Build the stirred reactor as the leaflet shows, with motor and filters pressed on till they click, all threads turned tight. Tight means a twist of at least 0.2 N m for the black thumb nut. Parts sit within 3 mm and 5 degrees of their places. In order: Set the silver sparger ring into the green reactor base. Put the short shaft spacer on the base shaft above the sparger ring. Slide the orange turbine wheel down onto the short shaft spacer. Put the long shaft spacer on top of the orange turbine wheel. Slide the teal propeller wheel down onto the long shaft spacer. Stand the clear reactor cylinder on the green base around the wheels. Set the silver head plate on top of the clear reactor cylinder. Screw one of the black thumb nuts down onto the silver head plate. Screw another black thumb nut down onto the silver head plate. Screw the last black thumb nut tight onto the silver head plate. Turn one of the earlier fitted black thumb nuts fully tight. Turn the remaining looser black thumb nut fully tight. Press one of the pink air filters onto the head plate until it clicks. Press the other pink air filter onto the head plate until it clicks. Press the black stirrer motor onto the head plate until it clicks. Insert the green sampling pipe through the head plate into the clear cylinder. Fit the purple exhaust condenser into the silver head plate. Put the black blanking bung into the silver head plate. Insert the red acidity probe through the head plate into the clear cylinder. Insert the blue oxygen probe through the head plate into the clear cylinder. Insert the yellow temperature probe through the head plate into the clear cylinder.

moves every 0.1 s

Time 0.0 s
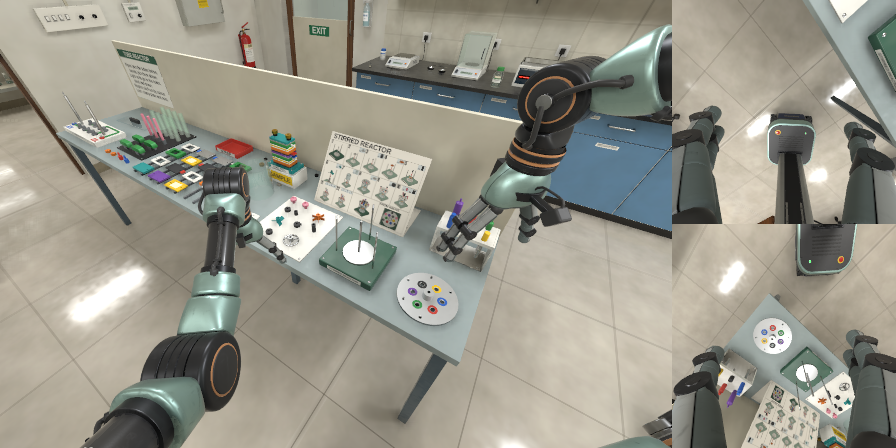C542 R564583332500600500402500479126t500425646i512574647m488574647e598488269 L448634363500600500598500522126t500575645i512426647m488426647e452600287 E488542

R499499498 L499499499
R499496498 L499496499
R499489498e498490501 L499489498e499490501
R500480499e498482502 L500481498e499481501
R500474498e498476501 L500474498e499475501
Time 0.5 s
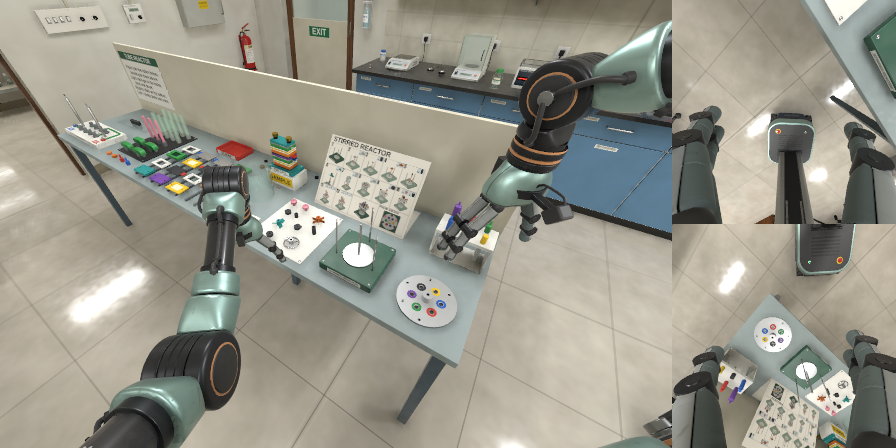C542 R564582332500600500402500479126t500425646i512574647m488574647e598489269 L448633363500600500598500521126t500575645i512426647m488426647e452601287 E488542

R499474498e497476501 L499474498e499476501
R499478498e498478502 L499477499e499477501
R499485499e499481505 L499485499e499481500
hold
hold
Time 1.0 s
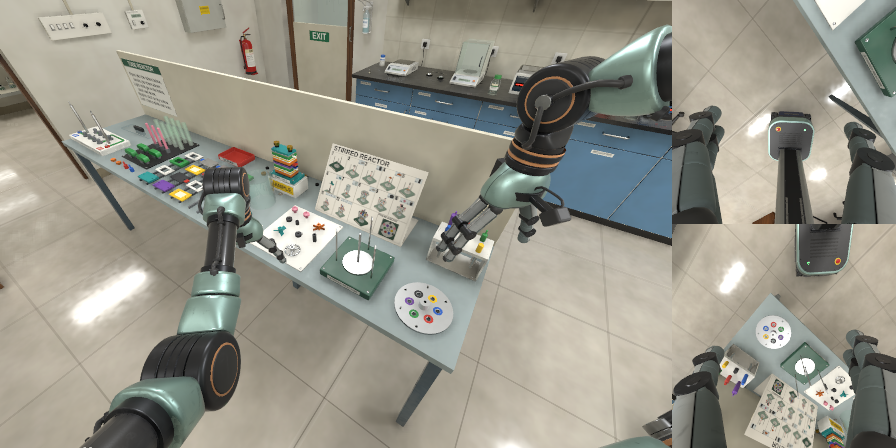C542 R564583332500600500402500478126t500425646i512574647m488574647e598488270 L448634363500600500598500521126t500575645i512426647m488426647e452600287 E488542

hold
hold
hold
hold
R498499498
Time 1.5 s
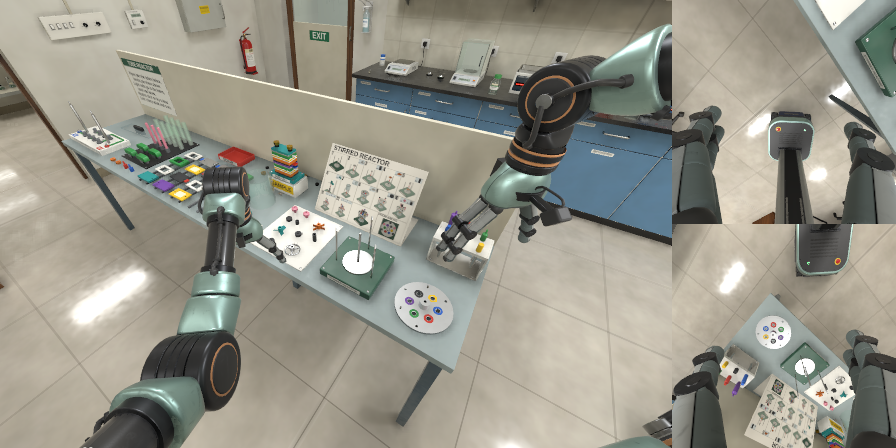C542 R564583332500600500402500479126t500425646i512574647m488574647e598488269 L448633363500600500598500521126t500575645i512426647m488426647e452600287 E488542

R496500499500499502500
R493501500501498504500
R490501500501497507500
R486502500502496509500
R483502501502495511500
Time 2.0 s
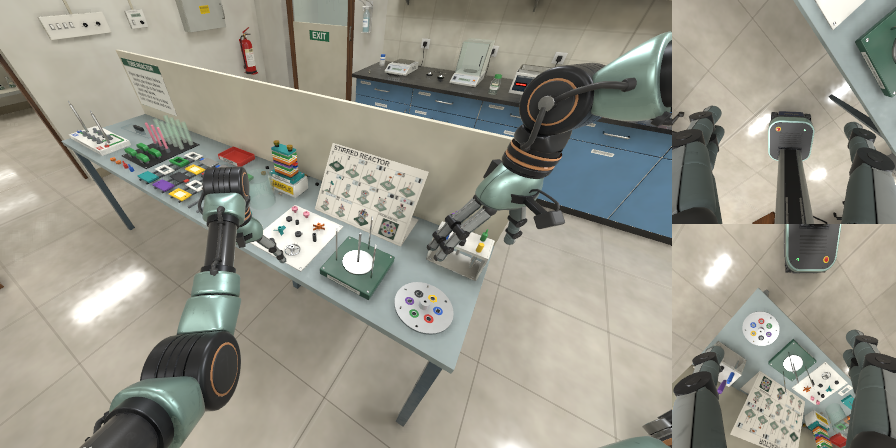C542 R558584333489599501404490474126t500425646i512574647m488574647e600489270 L448633363500600500598500521126t500575645i512426647m488426647e452600287 E488542

R480502503503494512500
R478501505504493514500
R476500505505493516500
R474498506506494518500
R473496508508494518500
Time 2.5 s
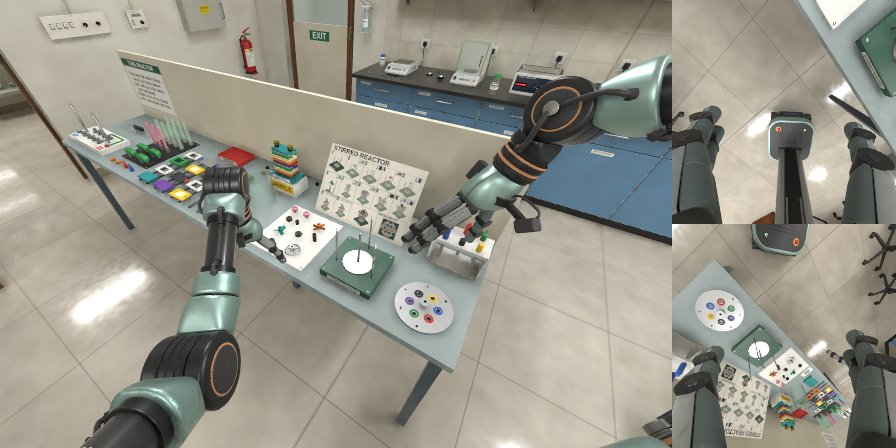C542 R546584336462592506414467461126t500425646i512574647m488574647e606495271 L448634363500600500598500521126t500575645i512426647m488426647e452600287 E488542

R473494510509495519500
R474492512511496520500
R475489515513497520500
R478487517514498520500
R481486520515501519500
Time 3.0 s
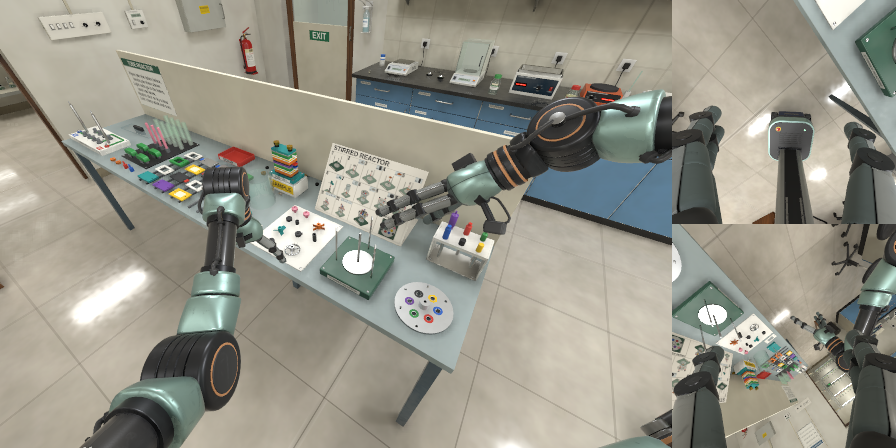C542 R533579345432570521432450447126t500425646i512574647m488574647e615504274 L448633363500600500598500521126t500575645i512426647m488426647e452600287 E488542

R486485522516504518500
R492485524517506517500
R498487525517508515500
R505490527516511512500
R511494527515514509500
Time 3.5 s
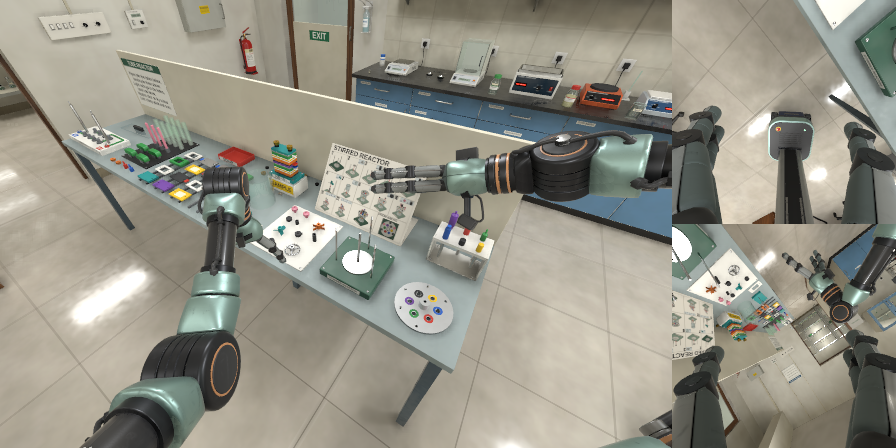C542 R531572360422541548437449442126t500425646i512574647m488574647e624518275 L447633363500600500598500521126t500575645i512426647m488426647e452600287 E488542

R517499527513516506500
R522506525510518503500
R526513522507518500500e513534499
R529521516504518497500e511540497
R532532511500518493500e510544495
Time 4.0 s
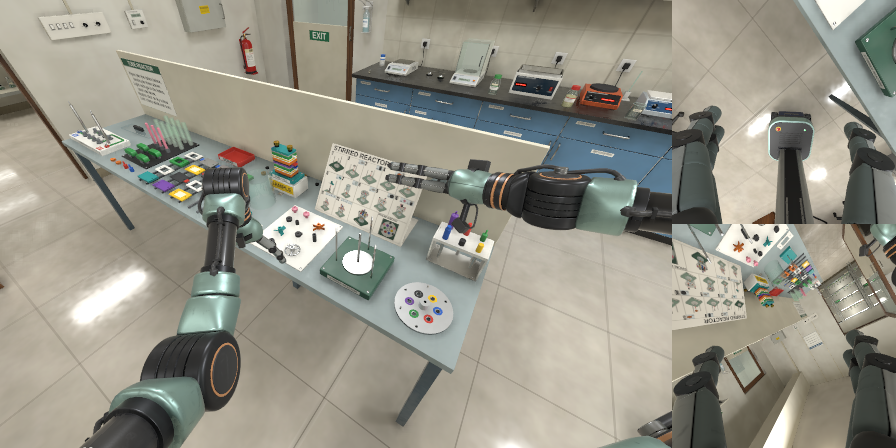C542 R544580373441532574422455457126t500425646i512574647m488574647e631537274 L448634363500600500598500521126t500575645i512426647m488426647e452600287 E488542

R532540504495516490500e507543495
R528545497491513489500e506539493
R524543491485513495500e503529496
R520531490476519509500e502510497
R518519490470525521500e501496500
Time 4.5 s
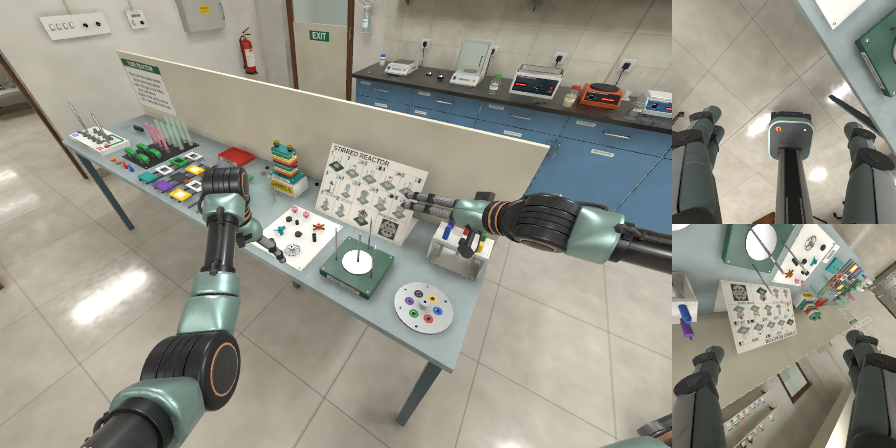C542 R557600372463555575414449496126t500425646i512574647m488574647e634554272 L447633363500600500598500521126t500575645i512426647m488426647e451599287 E488542

R515513488469528525500e499491501
R513511485469529525500e499488500
R510511481469529525500e498490502
R506509479470529523500e500491500
R504507476469529522500e499492501 Le500499501
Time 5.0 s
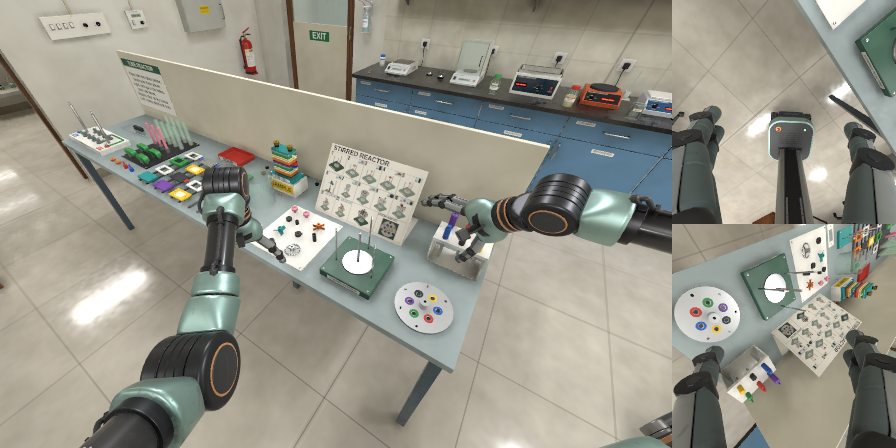C542 R563606364468577555459436565126t500425646i512574647m488574647e633549272 L447633363500600500598500522126t500575645i512426647m488426647e452599287 E488542

R501504475471526519500e501493499
R509508481480514507500e502506498
R521518489492499492500e501528497 Le499499500
R529522494498489484500e501540497
R529524494498486483500e497542497
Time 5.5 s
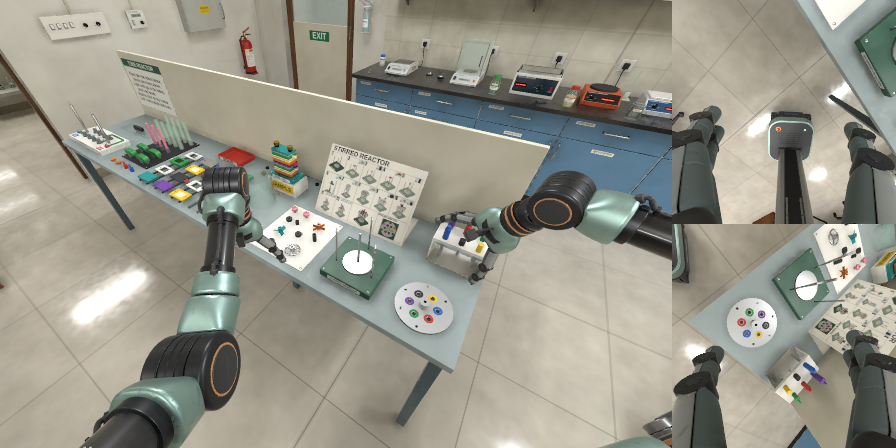C542 R571616358476589539464455582126t500425646i512574647m488574647e634559271 L448634363500600500598500521126t500575645i512426647m488426647e452600287 E488542

R526525492496486484500
R522523490495487486500
R518522488494487487500
R516521487493488488500
R512519487493488490500
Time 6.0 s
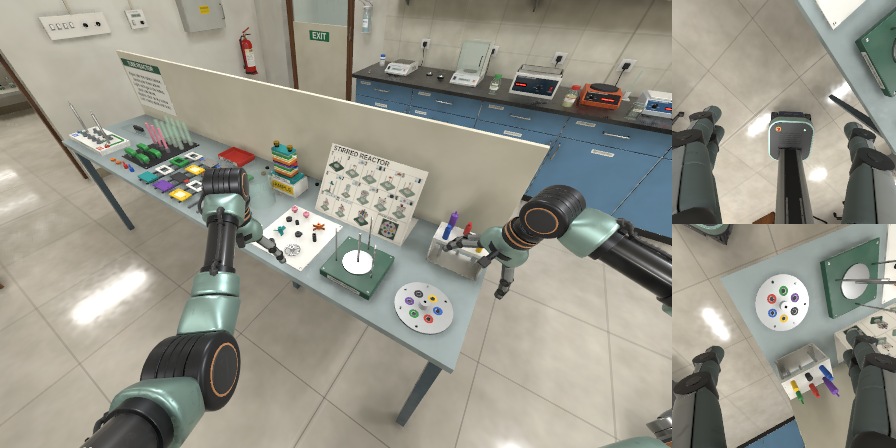C542 R582628353489596525438474574126t500425646i512574647m488574647e630578271 L447634363500600500598500521126t500575645i512426647m488426647e452600287 E488542

R510518487493489492500
R508516486492489493500
R506514486492490494500
R504513487493491495500
R502511488493492496500
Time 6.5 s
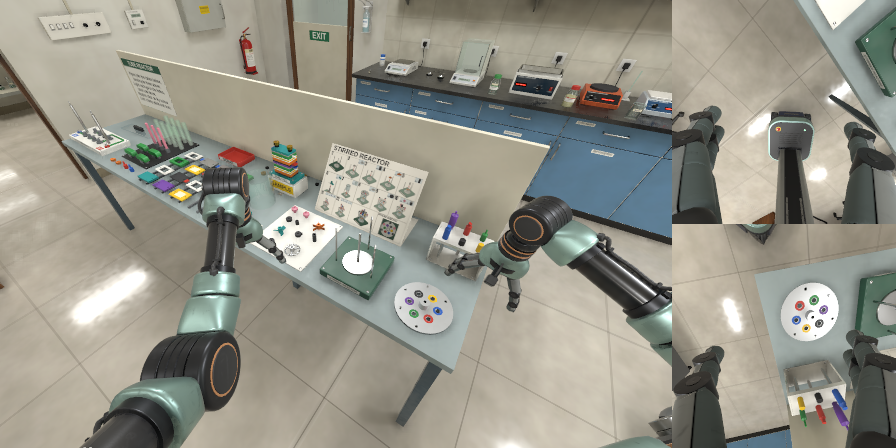C542 R586637347496599510423491563126t500425646i512574647m488574647e625590271 L447634363500600500598500521126t500575645i512426647m488426647e452600287 E488542

R501509489494492496500
R500507490495493497500
R500506491495495498500
R500504493496496499500
R499503494497497499500
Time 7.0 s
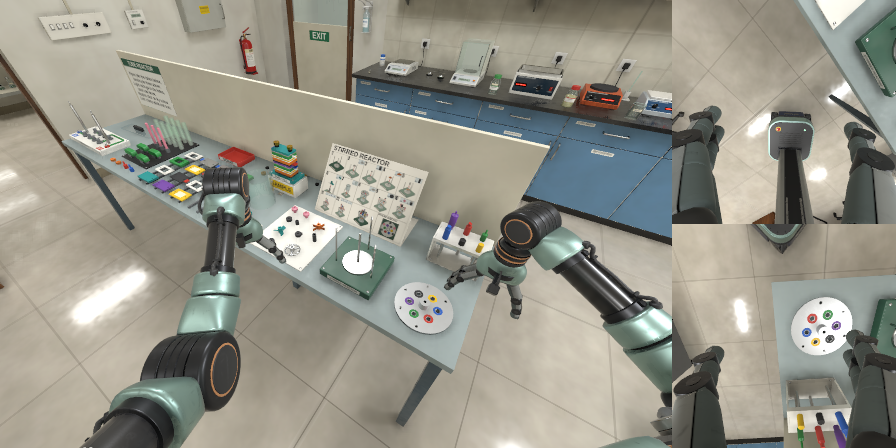C542 R586641343499600501417499555126t500425646i512574647m488574647e620598271 L447634363500600500598500521126t500575645i512426647m488426647e452600287 E488542

R500501496498498499500
hold
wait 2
R499499498
R499499497
R498498496
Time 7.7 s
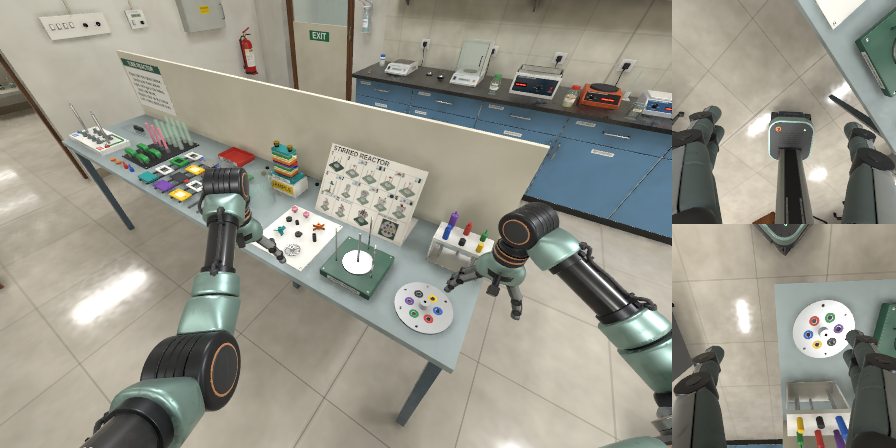C542 R586641342500600500416500554126t500425646i512574647m488574647e619599271 L447634363500600500598500521126t500575645i512426647m488426647e452600287 E488542

hold
hold
hold
L496498501501500500500
L491499503502500501500
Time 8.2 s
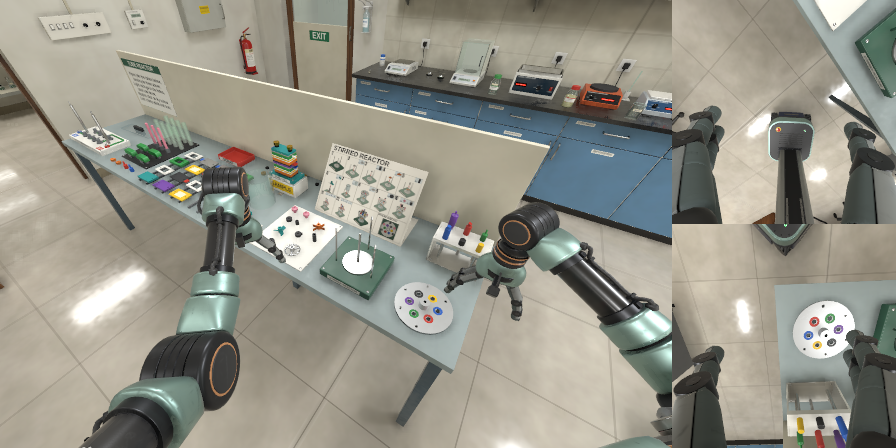C542 R586641342500600500416500554126t500425646i512574647m488574647e619599271 L447634363500600501598500521126t500575645i512426647m488426647e451600287 E488542

L480511505502500501500
L470524504
L460527493500500499500
L453522482499500499500
L453515474499500499500
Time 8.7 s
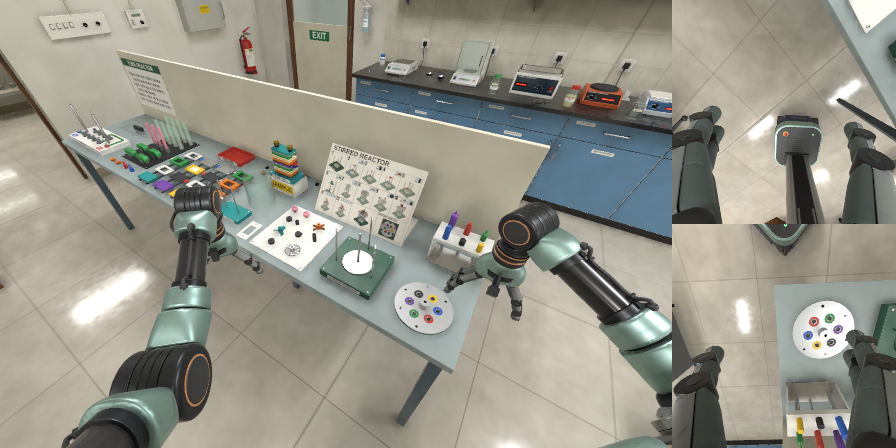C542 R586641341500600500416500554126t500425646i512574647m488574647e619599271 L429644360500600501598500521126t500575645i512426647m488426647e441604284 E488542

L459510474
L470507480
L482504487
L491501494
L497500497
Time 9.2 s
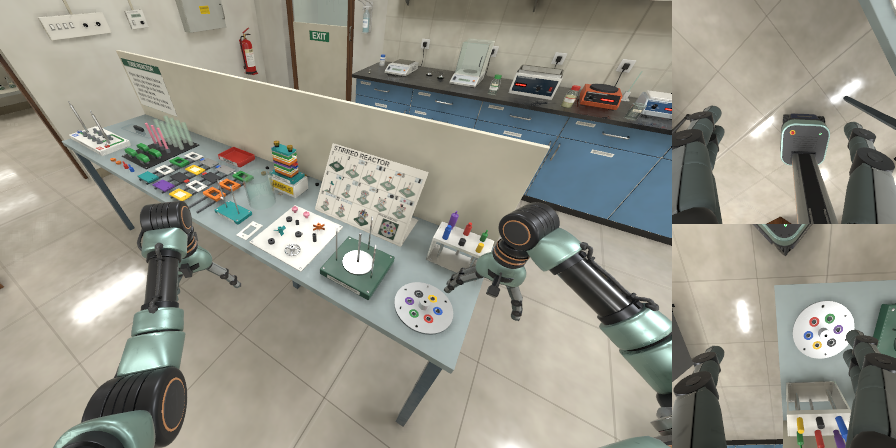C542 R586641342500600500416500554126t500425646i512574647m488574647e620599271 L417647353500600501598500521126t500575645i512426647m488426647e432611278 E488542

hold
hold
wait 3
L499498498
hold
hold
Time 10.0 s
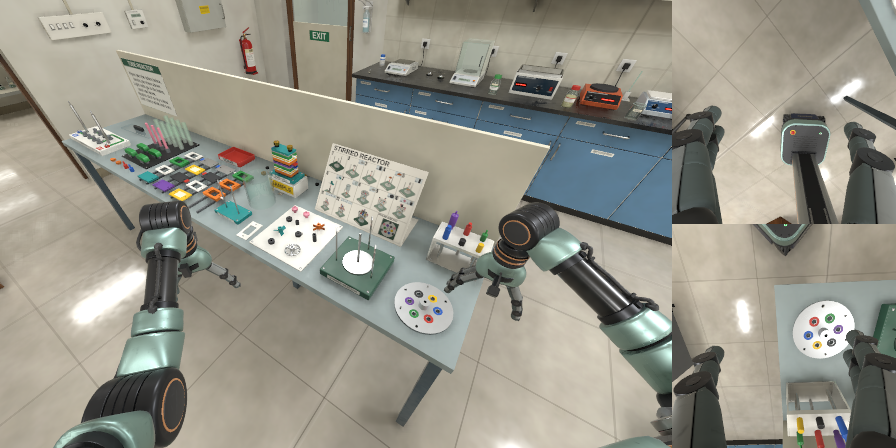C542 R586641342500600500416500554126t500425646i512574647m488574647e620599271 L417647353500600501598500521126t500575645i512426647m488426647e432611278 E488542

hold
B501501500
B503504499
B506508497
B509512495
B512516493
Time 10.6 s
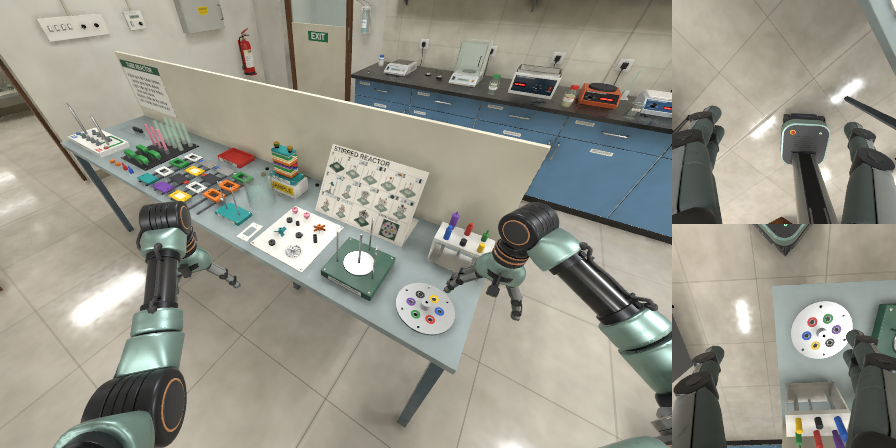C542 R585641342500600500416500554126t500425646i512574647m488574647e618599272 L417647353500600501598500521126t500575645i512426647m488426647e431611278 E488542

B516520491
B519524490
B522528488
B524531487
B528535485
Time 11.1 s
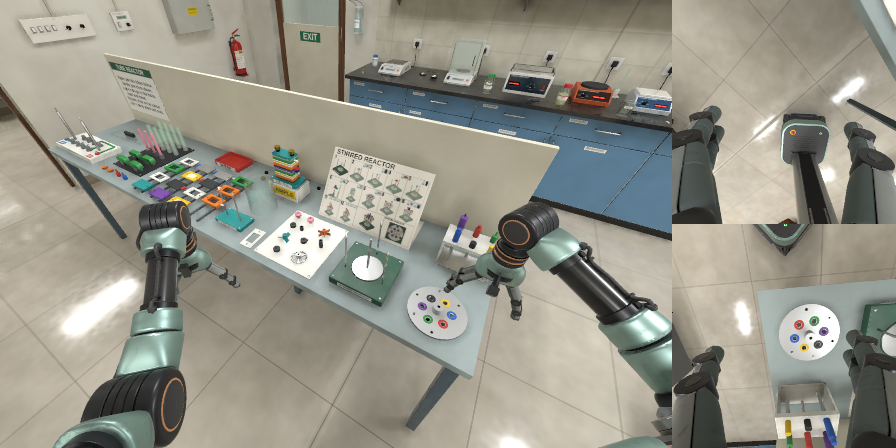C542 R585641342500600500416500554126t500425646i512574647m488574647e619599272 L417647353500600501598500521126t500575645i512426647m488426647e432611278 E488542

B530538484
B532541483
B535545481
B537547480
B540550478
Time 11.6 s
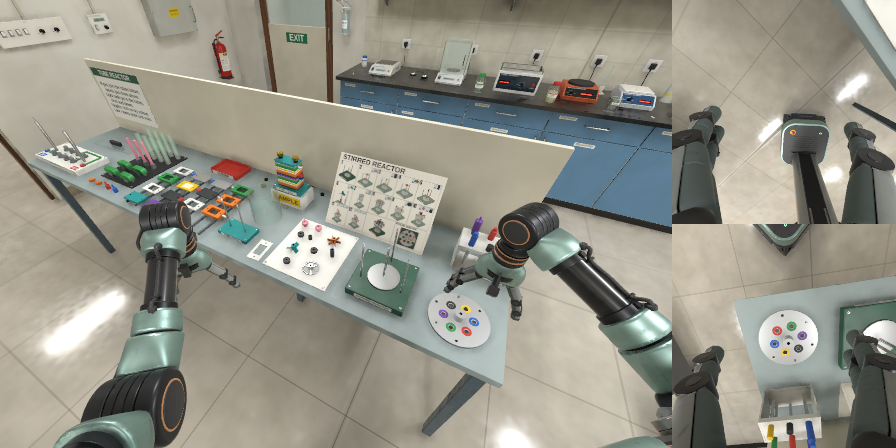C542 R586641342500600500416500554126t500425646i512574647m488574647e619599272 L417647353500600501598500521126t500575645i512426647m488426647e432611278 E488542

B542553478
B543554477
B544555477
B546557475
B547558475
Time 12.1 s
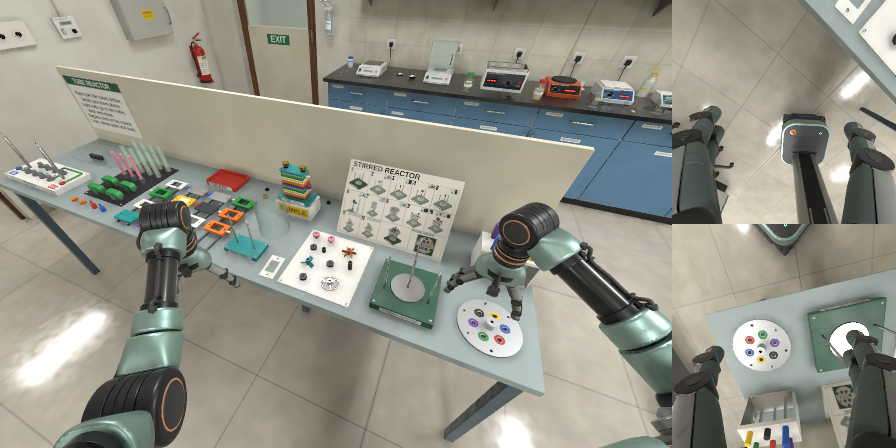C542 R586641342500600500416500554126t500425646i512574647m488574647e619599272 L417647353500600501598500521126t500575645i512426647m488426647e432611278 E488542

B548560474
B549561474
B549561474
B549562474
B548560475
